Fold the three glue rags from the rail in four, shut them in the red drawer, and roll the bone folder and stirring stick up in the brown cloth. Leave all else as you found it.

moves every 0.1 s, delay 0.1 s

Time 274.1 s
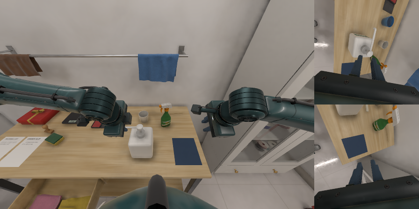C538 R552585322500588547500453588024e623547277 L469585323500588547501453588024e395522292 E500538

hold
hold
R498492508502500500515 L502492508502500500515
R495484518504500500500 L505484518504500500500
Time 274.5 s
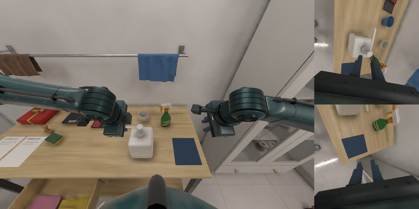C538 R551584323500588548500452588029e622547278 L469584324500588548501452588028e395522292 E500538

R491475529506500500500 L507474529506500500500
R489468536508500500500 L509468536508500500500
R488465540509500500500 L509465540509500500500
R489466541509500500500 L509466540509500500500
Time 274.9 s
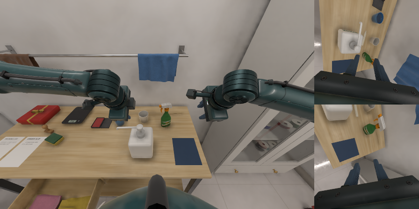C538 R547572337500583556500444583039e617543285 L473572338500583556501444583039e399518293 E500538

R489466540509500500500 L508467540509500500500e513488504
R488467540509500501500 L508467539509500500500e512487503
R488469539509500501500 L507468539509500500500
R488469539510500500500 L506469539509500500500
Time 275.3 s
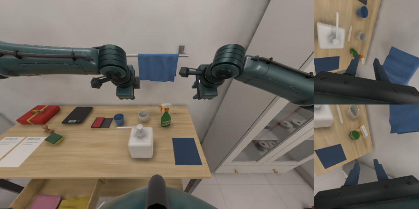C538 R543558354500575566500434575039e609539292 L476558354500575566500434575039e405513295 E500538

R488468539510500500500 L505469539509500500500
R488468540509500500500e481485513 L504468539509500500500
R487468540509500500500e479485513 L504467539509500500500
R487467539509500500500 L504467540509500500500
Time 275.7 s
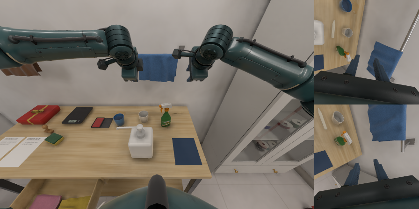C538 R538545371500566575500425566039e601534298 L478545370500566575500425566039e410511297 E500538

R487469539508500500500 L503469539509500500500
R488472539508500500500 L503472538509500500500e517496506
R490479537509499500500 L502478537508500500500e516498506
R492485535509499500500 L501485536508500500500e516501507
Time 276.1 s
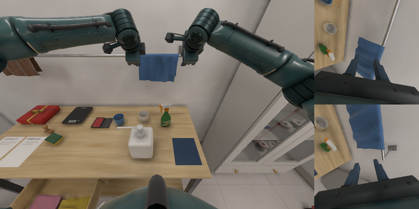C538 R533533387500557582500418557039e591530303 L479533386500557582500418557039e418510300 E500538

R495492533 L501493533
R496498532 L500498531503500500500
R497501530501500501500 L500502530
R498503529 L500503529
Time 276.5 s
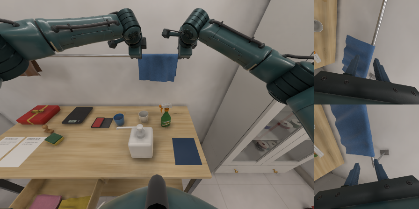C538 R531531400500553585500415553039e582529307 L479531400500553585500415553039e425512303 E500538

R499505528 L500504527
R499506526 L500505526
R499506520 L500506521
R499505514 L500504514
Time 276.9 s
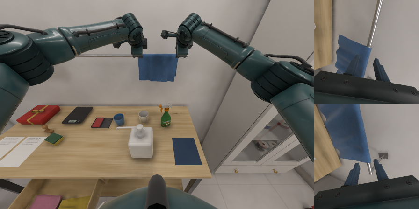C538 R531533410500553585500415553039e574530309 L479533411500553585500415553039e433516306 E500538

R500503507 L500502506
L500500502
R500500500
hold
hold
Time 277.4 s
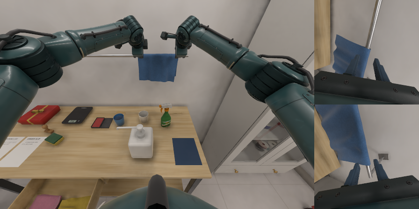C538 R531534412500553585500415553039e573530309 L479534413500553585500415553039e435517307 E500538

R500501501 L500501501
R500501503 L500501502
R499502505501500500500 L501502504
R499503505 L501503505
R500504505 L500504505
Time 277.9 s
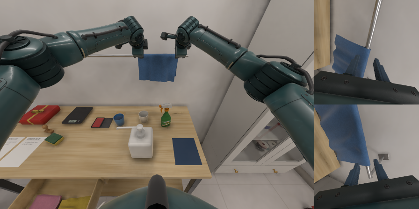C538 R530534414500552585500415552039e572530309 L480534414500553585500415553039e436518308 E500538

R500503505501500499500 L500503504
R499503505 L500503504
R500503505501500500500 L500503504
R500503505 L500503505
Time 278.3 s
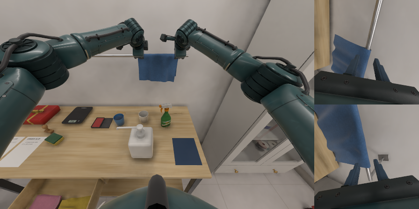C538 R530536416500551586499414551039e570531310 L480536416500553585500415553039e438519308 E500538

R500503505501500500500 L500502505
R500503505501500500500 L500502504
R500503505502500500500 L500503504
R499503505 L501504505
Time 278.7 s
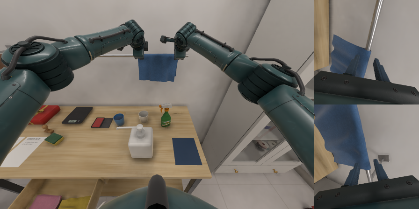C538 R530537418500550586500414550039e569532310 L479536417500553585500415553039e440520309 E500538

R500503505 L501503505
R500503505501500500500 L500503504
R499503505 L500502504
R500503505501501500500 L500503505
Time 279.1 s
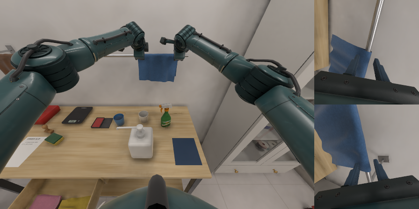C538 R530538420500549587500413549039e567533310 L480538419500553585500415553039e442522309 E500538

R500503505 L500503505
R500504505501500500500 L500503505
R499503505 L501503504
R500503505501500500500 L501503505
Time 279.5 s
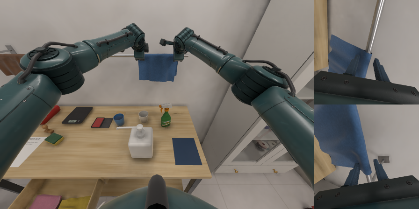C538 R530539422500548588500412548039e565533311 L480539421500553585500415553039e446523309 E500538

R500503505 L500502505
R500504505501500500500 L500502505
R499503505 L500503504
R499502504501500500500 L500503504499500499500
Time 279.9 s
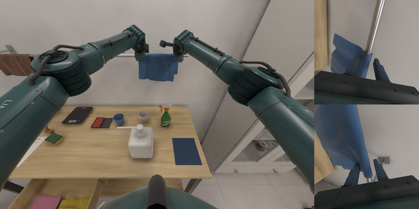C538 R530541424500547589500411547039e562534311 L480540423500553585500415553039e449525310 E500538

R500502504501500500500 L500503504
R501502503 L500502502500500500500
hold
hold
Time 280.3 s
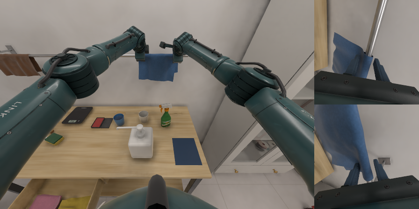C538 R530542426500546589500411546039e561534311 L480541424500553585500415553039e452526310 E500538

hold
hold
hold
hold
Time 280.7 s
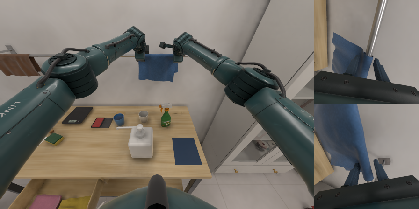C538 R530542426500546589500411546039e561534311 L480541424500553585500415553039e452526310 E500538

R500499500
hold
hold
hold
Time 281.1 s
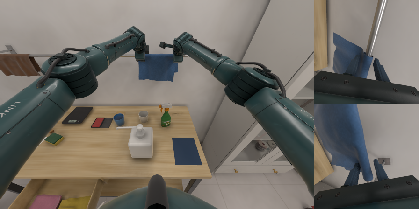C538 R530541426500546589500411546039e561534311 L480541424500553585500415553039e452526310 E500538

hold
R500500499500500500497 L500500500500500500497
hold
R500500500500500500497 L500500500500500500497
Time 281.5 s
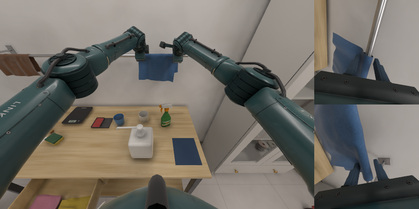C538 R530541426500546589500411546036e561534311 L480541424500553585500415553036e452526310 E500538

hold
R500500500500500500497 L500500501500500500497
R500500500
R500500500500500500497 L501500500500500500497
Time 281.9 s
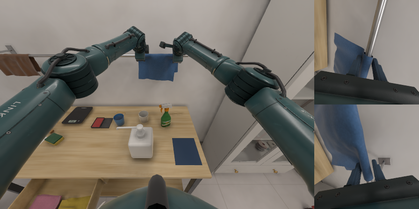C538 R530541426500546589500411546030e561534311 L480541425500553585500415553031e453526309 E500538

hold
R500500500500500500497 L499500500500500500497
hold
R500500500500500500497 L500500500500500500497
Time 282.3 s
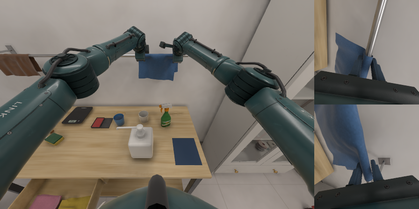C538 R530541426500546589500411546024e561534311 L480541425500553585500415553025e453526310 E500538

hold
R500500500500500500497 L500500500500500500497
hold
R500500500500500500497 L500499500500500500497
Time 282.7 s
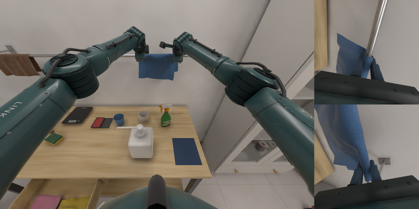C538 R530541426500546589500411546019e561534311 L480541425500553585500415553020e453526310 E500538

hold
hold
hold
hold
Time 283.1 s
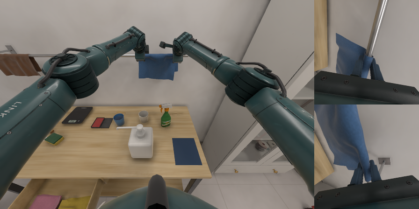C538 R530541426500546589500411546019e561534311 L480541424500554584499416554020e453526309 E500538

hold
hold
hold
hold
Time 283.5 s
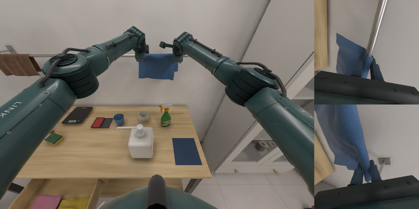C538 R530541426500546589500411546019e561534311 L480541424500554584499416554020e453526309 E500538

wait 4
R500499499 L500498499
R500499498 L500497498
R500498497 L500497498
L500497497501500500497
R500498497 L500496497
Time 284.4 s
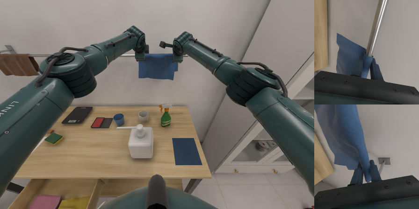C538 R530541425500546589500411546019e562534311 L480541424500554584499416554019e450525309 E500538

R500497496 L500496497
R500497496 L500496497500500500497
R500497496 L500496497
R500497495 L500496497
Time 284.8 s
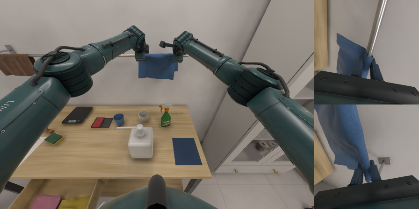C538 R530541424500546589500411546019e563534310 L480541423500553584500416553019e449525309 E500538

R500497495 L500495496
R500497496 L500495496
R500497496 L500495497
R500497496 L500496497
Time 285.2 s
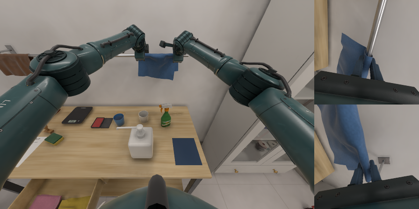C538 R530541423500546589500411546019e565534310 L480540422500554584500416554019e447524309 E500538

R500497495 L500495496
R500497495 L500495496
R500497496 L500495497
R500497496 L500495497
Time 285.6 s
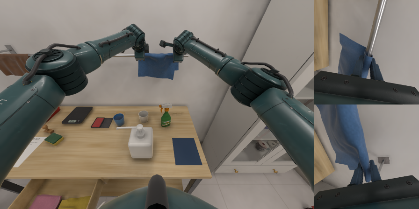C538 R530540423500546589500411546019e566534310 L480540421500554584500416554019e446523309 E500538

R500497495 L500495497
R500497495 L500495496
R500497495 L500495496
R500497496 L500495497
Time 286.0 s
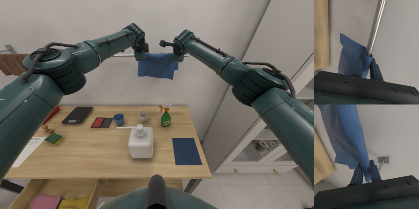C538 R530540422500546589500411546019e567534310 L480539420500554584500416554019e444523309 E500538

R500497496 L500496497e497494498
R500497495 L500495497
R500497495501500500500 L500495496
R500497495 L500495496
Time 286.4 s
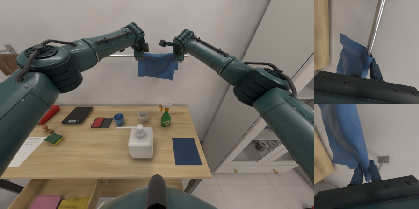C538 R530539421500546589500411546019e568534310 L480539420500554584500416554019e444521308 E500538

R500497496 L500495496
R500497496e504494499 L500496498501500500497
Re503496499 L499498499501500500497
R500498497 L499502499500500500497
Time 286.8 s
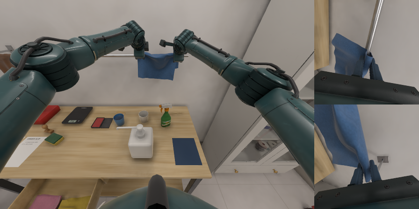C538 R530539420500545589500411545019e569533310 L480536419500553585500415553014e442520309 E500538

R500498497 L500503499500500500497
R500498496 L500501498500500500497
R501498497500500500497 L500501498500500500497
R501499499500500500497 L500500498
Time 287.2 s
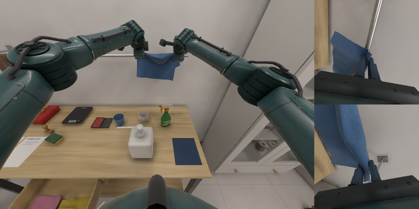C538 R530538419500545589500411545016e570533310 L480536418500553585500415553006e441520309 E500538

R500499499500500500497 L500500499499500500497
R500499499500500500497 L500499498
R500500500500500500497
hold
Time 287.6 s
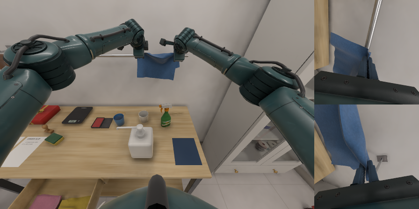C538 R530537418500545589500411545009e571533310 L480536417500553585500415553003e440519308 E500538

R500501500500500500497
L500501501500500500507
R500502502499500500497
hold
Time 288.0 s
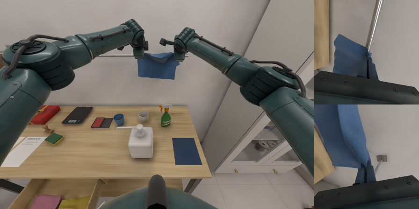C538 R530537418500545589500411545003e571533310 L480536417500553585500415553003e440519308 E500538

hold
R500501501500500500507
hold
hold
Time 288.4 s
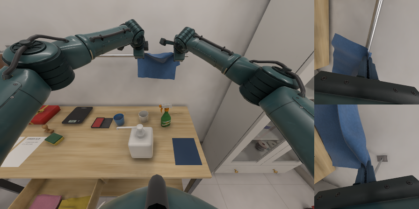C538 R530537418500545589500411545003e571533310 L480536417500553585500415553003e440519308 E500538

hold
hold
hold
hold
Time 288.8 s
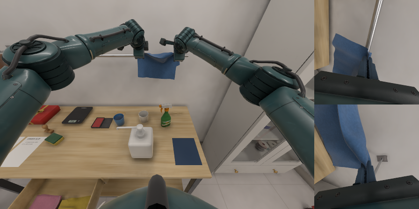C538 R530537418500545589500411545003e571533310 L480536417500553585500415553003e440519309 E500538

hold
R500496499499500500505 L500496499499500500505
R500490496498500500500 L500491496
R500483491497500500500 L500484491499500500500
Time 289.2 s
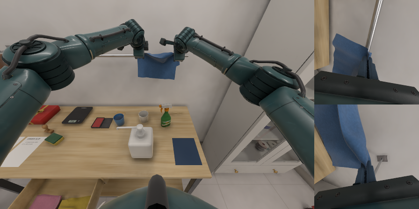C538 R530536418500546589500411546003e571532310 L480535417500554584500416554003e440519308 E500538

R500478486497500500500 L500480487498500500500
R500477484496500500500 L500480484
R501480483496500499500 L500482484498500500500
R501484483495500499500 L499485484498500500500
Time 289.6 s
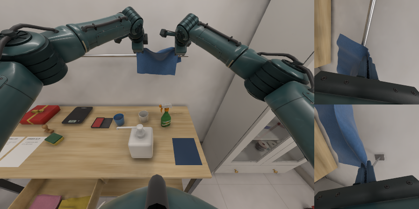C538 R530528412500551586500414551003e572527309 L480527411500555583500417555003e437514306 E500538

R500486482495500500500 L500487482498500500500
R500489480495500500500 L501490481498500500500
R500492479496500500500 L500492480498500501500
R501496479496500500500 L500496479497500500500
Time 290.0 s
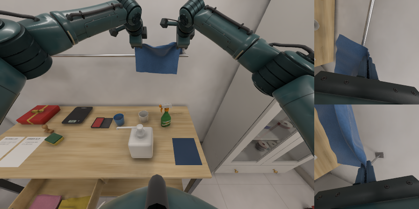C538 R530523404500556583500417556003e575524307 L480522404500557582500418557003e432510304 E500538

R501499478496500500500 L500499478497500500500e486491493
R500501475496500500500 L500502475497500500500e485491492
R500503472496500500500e516497495 L500503472497500500500e484492492
R500504470496500500500 L500504470496500500500
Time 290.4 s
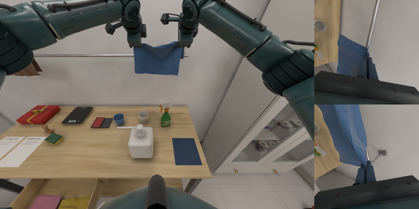C538 R530522394500560580500420560003e581523306 L480522394500560580500420560003e425507301 E500538

R500505469497500500500 L500505469496500500500
R500507468497500500500 L500507469496500500500
R501508469496500500500 L500507469496500500500
R501508470496500500500 L500508470496500500500
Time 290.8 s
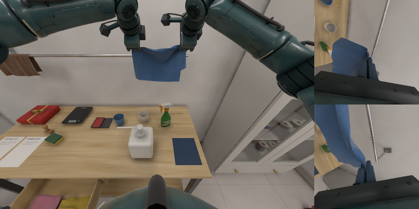C538 R530525381500564577500423564003e588524303 L480525381500564577500423564003e418505298 E500538

R500509472496500500500 L500509472497500500500e488496493
R500512475496500500500 L500512475497500500500e490497494
R500514477496500500500 L500515477496500500500e491499495
R500519478496500500500 L500519478496500500500
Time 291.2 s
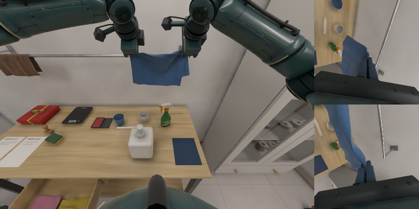C538 R530529370500567574500426567003e592526302 L480529369500567574500426567003e413505295 E500538

R500524479497500500500 L501523479496500500500
R500529480497500500500 L501529480496500500500
R500533481496500500500 L500533481496500500500
R500536482496500500500e511513496 L500537482496500500500
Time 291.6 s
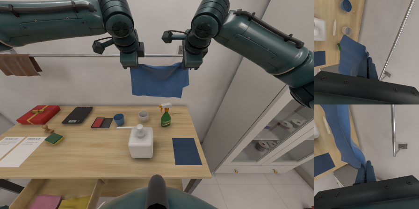C538 R530540361500571571500429571003e596531301 L480539361500571570500430571003e410508295 E500538

R500537483496500500500 L500537483497500500500
R500531486497500500500 L500532486497500500500
R500523491498500500500 L500523491
R500513495 L500513496
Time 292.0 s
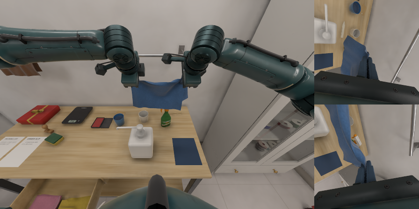C538 R530553354500574568500432574003e599536300 L480553354500574567500433574003e408512296 E500538

R500505498499500500500 L500505498499500500500e500498499
R500500500
hold
hold
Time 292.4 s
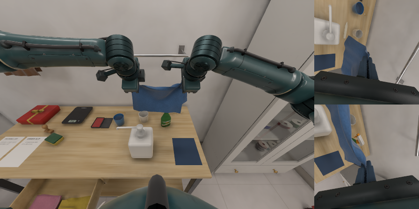C538 R530556354500574567500433574003e599537300 L480555353500575567500433575003e408512296 E500538

hold
hold
hold
hold
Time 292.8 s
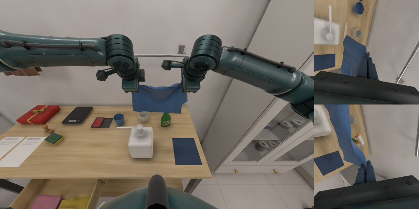C538 R530555354500574567500433574003e599537300 L480555353500575567500433575003e408512296 E500538

hold
hold
hold
hold
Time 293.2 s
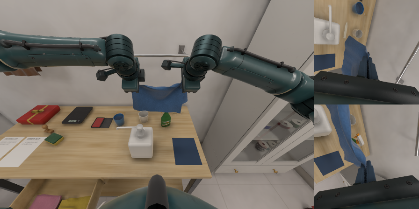C538 R530555354500574567500433574003e599537300 L480555354500575567500433575003e408512296 E500538

hold
hold
hold
hold
